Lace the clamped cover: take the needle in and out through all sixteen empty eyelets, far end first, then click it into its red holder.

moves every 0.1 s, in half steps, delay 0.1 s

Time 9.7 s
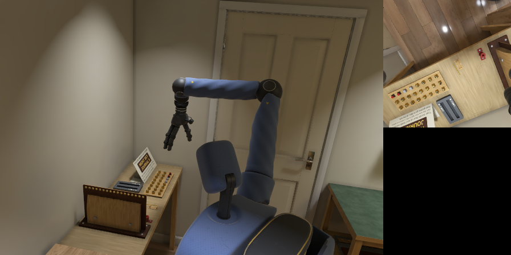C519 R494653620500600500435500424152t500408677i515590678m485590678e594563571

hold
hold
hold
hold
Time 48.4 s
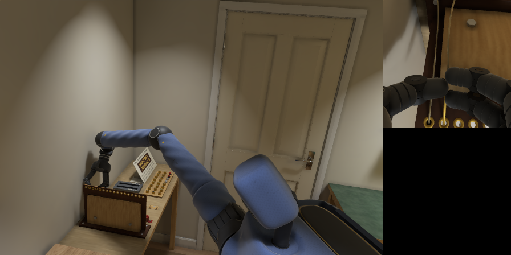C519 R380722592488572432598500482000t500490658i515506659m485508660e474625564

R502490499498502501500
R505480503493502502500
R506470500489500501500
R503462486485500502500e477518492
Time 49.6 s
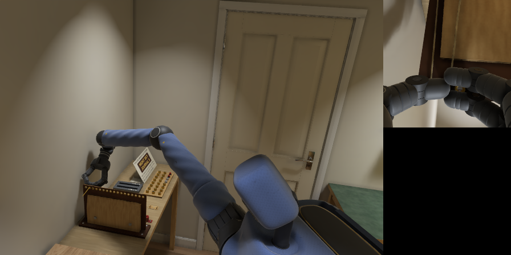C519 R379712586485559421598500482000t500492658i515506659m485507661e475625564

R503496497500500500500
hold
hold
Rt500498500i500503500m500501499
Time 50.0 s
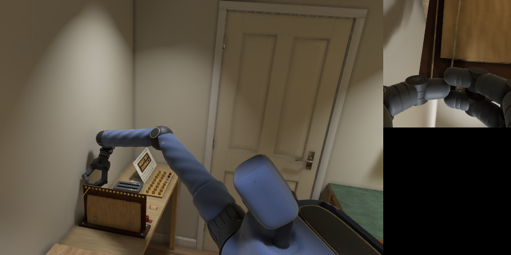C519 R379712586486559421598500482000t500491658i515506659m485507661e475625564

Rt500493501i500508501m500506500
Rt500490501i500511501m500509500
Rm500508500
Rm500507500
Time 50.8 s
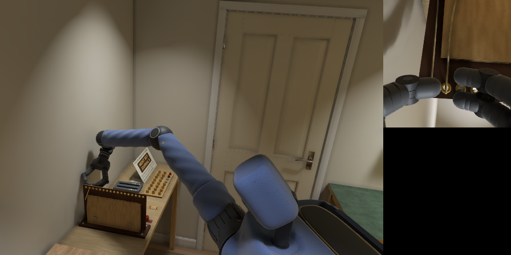C519 R379712586485559421598500482014t500481659i515517660m485518660e475625564

R505492495502500500500
R505486497511500499500
R502478499521500497500
R502472499530500495500
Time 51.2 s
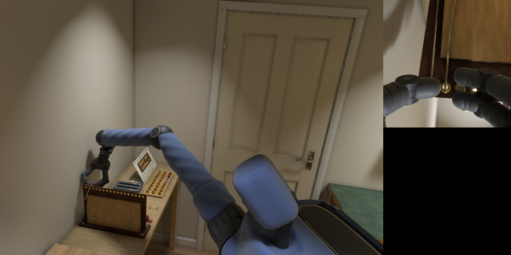C519 R379711586486563424598500482013t500481659i515517660m485517660e476621564

R502468499535500492500
R502470499537500491500
R503474497537500493500
R502482492537500493500
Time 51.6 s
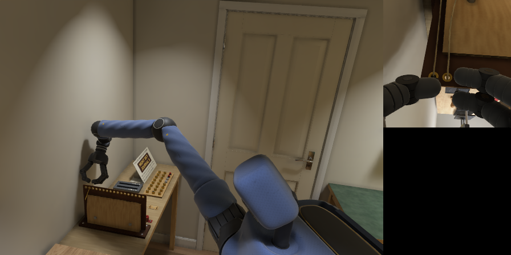C519 R379706587489581442598500482013t500481659i515517660m485517660e481610563

R501486486537500493500e514464493
R500488482539500491500
R500488482539500493500
R500488482537500493500
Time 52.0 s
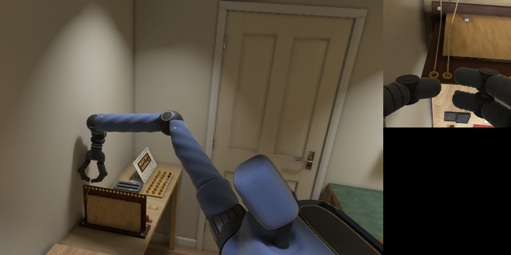C519 R379704585494594467598500482013t500482658i515517660m485517660e487602563

R500490484537500493500
R498490483537500493500
R500492482537498493500
R499494481537498493500
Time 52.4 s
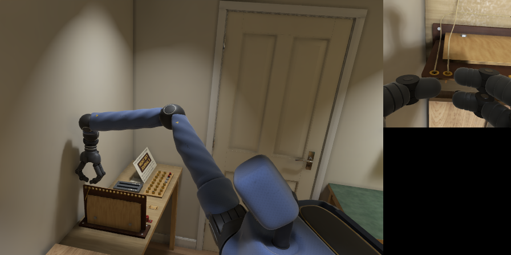C519 R379703583498599490598500481013t500482658i515517660m485517660e487595559

R499498481537500493500
R499500479536500495500
R499502479537500493500
R501502480537500493500
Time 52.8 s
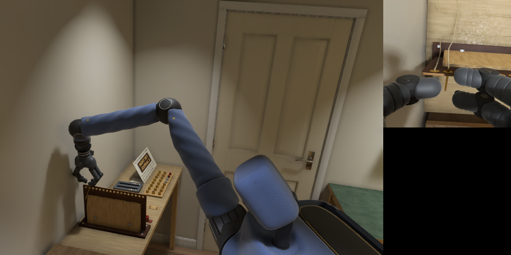C519 R378703580503598521598501482013t500482658i515517660m485517660e479585548

R499504479537500493500e441484448
R500510482537500493500
R502520484537500493500
R503532486537500493500
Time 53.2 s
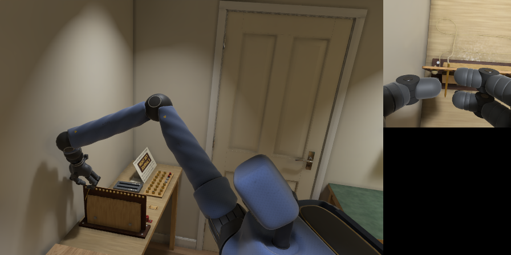C519 R377705577508588546598500482013t500482658i515517660m485517660e467581537

R503540488537500493500
R504536491530500495500
R504526493522500495500
R505510495511500499500
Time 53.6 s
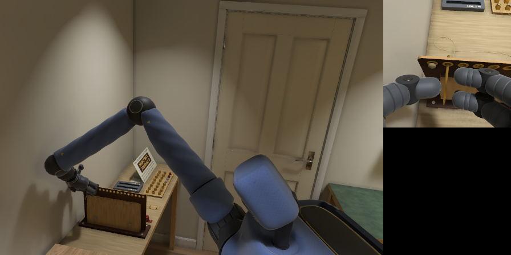C519 R378713576512574566598500482013t500481659i515517660m485517660e453583525

hold
hold
hold
hold
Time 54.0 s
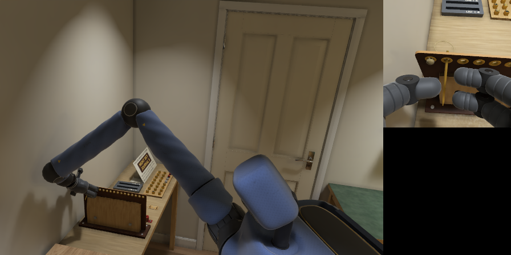C519 R378714576512572568598500482013t500481659i515517660m485517660e452584524

hold
hold
R502496500
hold
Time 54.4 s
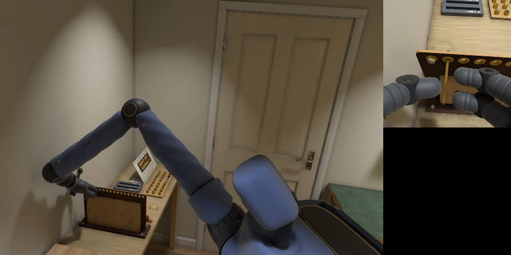C519 R378714576512572568598500482013t500481659i515517660m485517660e452584524

hold
hold
R504504507t500505500i500495500m500495500
R506510516
R505508514i500495500m500495500
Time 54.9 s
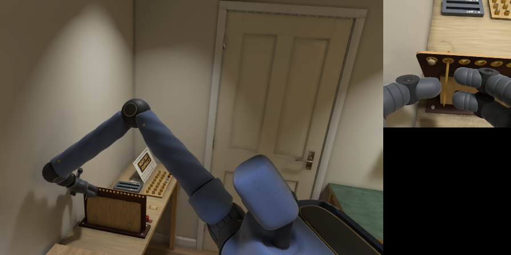C519 R378716577512572568598500482009t500484659i515515660m485515660e452585525

Rt500504500i500495500m500495500
R502494499i500495500m500495500
Rt500504500i500496500m500495500
Rt500504500i500499500
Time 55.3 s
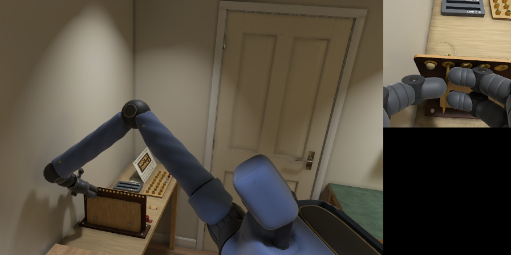C519 R378716578512572568598500482000t500488659i515509660m485509660e452585525

Rt500501498i500498499m500499499
Rt500501498
Rt500503498i500496498m500497498
R502496499496500501500m500498499
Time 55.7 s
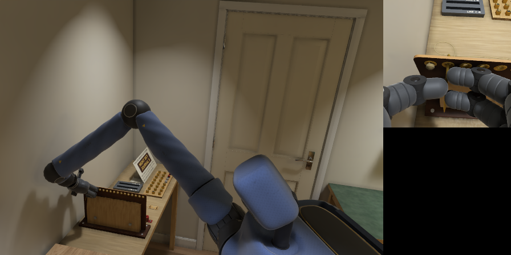C519 R378716578512572568598500482000t500489658i515509660m485508659e452585525

R503496497491500502500
R502498492489500501500t500502499
R500504484487500503500m500497499
R497510470489500503500
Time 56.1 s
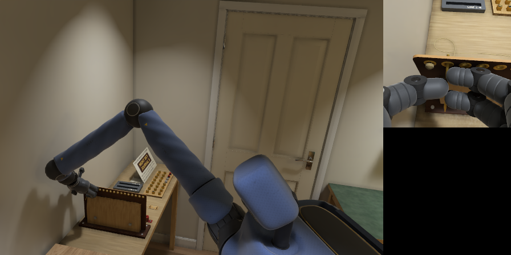C519 R378717577512576563598500482000t500490658i515508660m485508660e456585529

R496508458491504504500t500503499
R492490440488510507500t500503498m500497498
R490468423482516514500t500504498i500496498m500497498
R491450413477524519500
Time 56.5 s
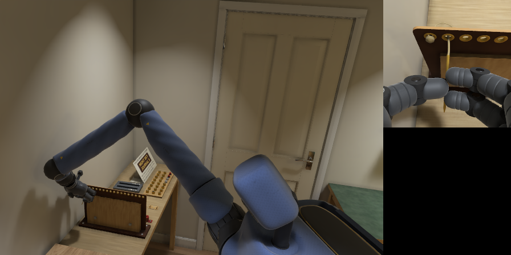C519 R376717566511582556597503477000t500490658i515507660m485507660e458583530

R490442409472532520500t500503499i500497499e523482506
R488446408473540518500t500501499i500498499m500498499e509480490
R484452405475550517500e500492492
R484458405476556515500t500501499e496504501
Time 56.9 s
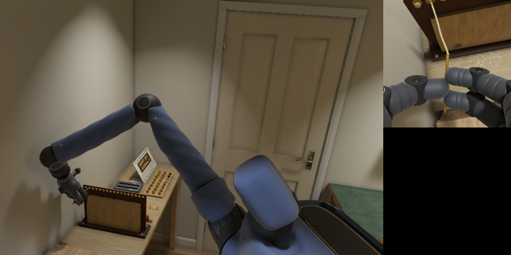C519 R373707546510592538587511452000t500491658i515507660m485507659e462578530

R486460406474560514500e498496493
R488460408474562514500e502498500
R488460406476562515500
R488460408476562515500e514514526
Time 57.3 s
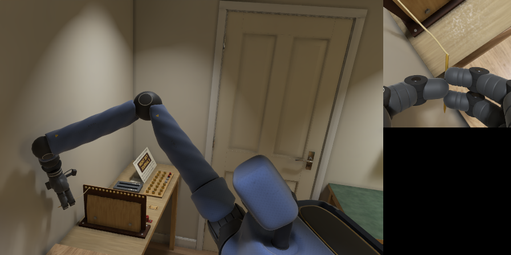C519 R370699526511598516556507418000t500490658i515507659m485507659e464577531

R489462411474562514500e522512528
R490464415476562515500e527522542
R494472433480562514500
R502486476487564511500
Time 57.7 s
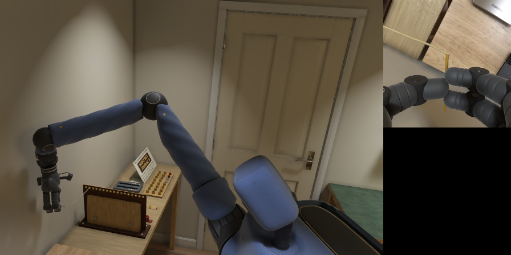C519 R367692507503600497513497401000t500490658i515507659m485507659e471580539

R511502521496564507500
R517514556503566503500e524524535
R521520571508566500500e520506519
R524520578510566500500e517506516
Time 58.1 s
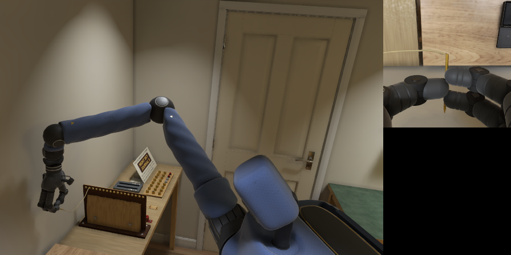C519 R368694513496600497465496406000t500490658i515507659m485507659e477585547

R523522580510564500500e511498507
R522522584511564499500e505502503
R522522584511566499500e499498498
R523522582513566499500e496496493
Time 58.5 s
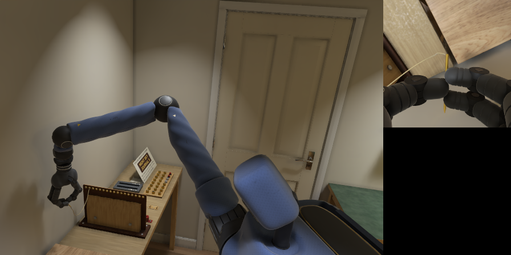C519 R373699531497600505425502434000t500490658i515507659m485507659e480585549

R522520578513562499500e490506498
R521524573512558501500e489514503
R516526568510554502500e488504497
R516530562509546504500e488510499
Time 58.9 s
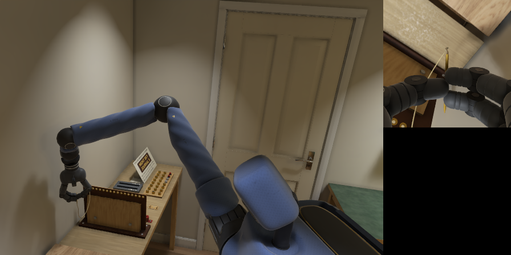C519 R377705549502599513403505475000t500490658i515507659m485507659e480585549

R513530555509540506500
R514530553509538506500
R514528551509536504500
R511520538507528504500
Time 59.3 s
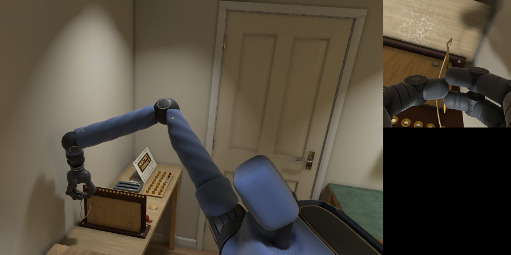C519 R379712561503598518400502506000t500490658i515507659m485507659e480590552

R507512522505520503500
R506504510m500498499
hold
hold
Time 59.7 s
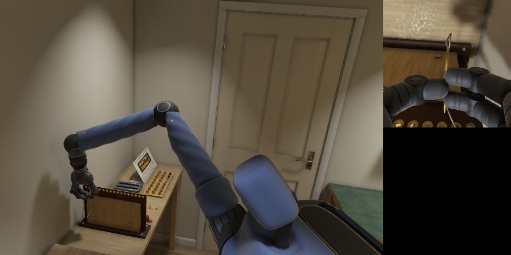C519 R380715566504598520402500518000t500490658i515507659m485507659e480592553

hold
Rt500502500
hold
hold
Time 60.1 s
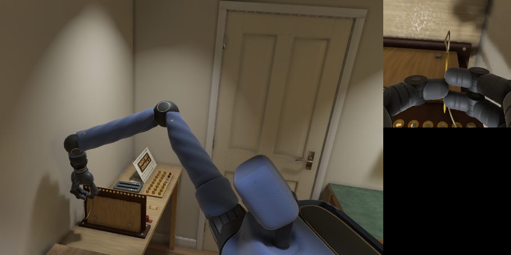C519 R380715566504598521402500518000t500490658i515507660m485507660e480592553

hold
R505494505
R507492512m500497498
R510490519502500500500
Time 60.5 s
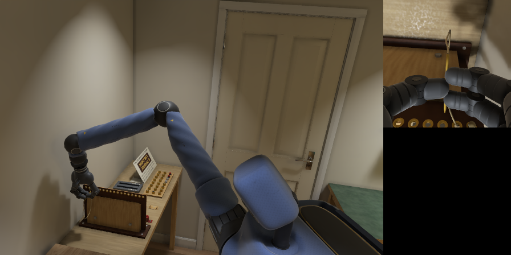C519 R381715568504598521402500518000t500491658i515507660m485507660e481592554

R509490523504500501500
R509492523509500498500
R508496518515500498500
R503498511524500496500
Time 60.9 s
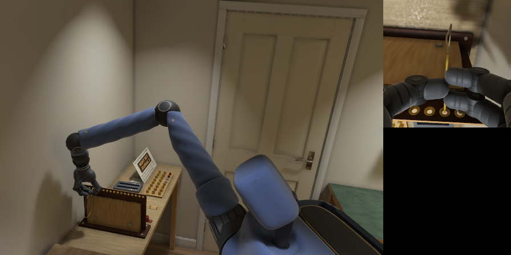C519 R382714573505596527402500518000t500491658i515507660m485507660e480590553

R504502507530500495500e444480451
R503504503534502494500e431470429
R505504503537502493500e420468414
R505504503537500493500t500502499m500498499
